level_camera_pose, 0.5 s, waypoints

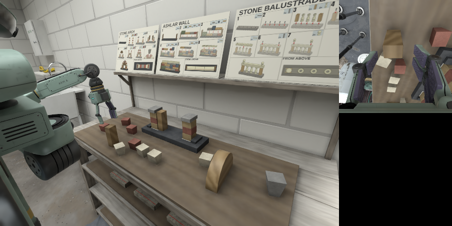R -347 326 800, 15 99 -8, 51 -1 86, 68. Base. Camera 498, -2 37 93, 100 7 0
R413582450515599492551499586068 B500500500

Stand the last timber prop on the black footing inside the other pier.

R412584449514599492551500586068
